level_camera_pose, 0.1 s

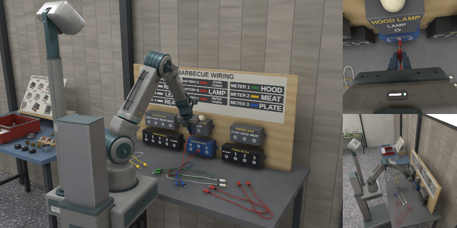R 104 600 1789, 24 89 40, 84 1 -54, 13. Camera 773, 0 27 96, 100 2 0
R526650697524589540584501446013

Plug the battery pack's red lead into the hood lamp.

R528650701524588540584501446000
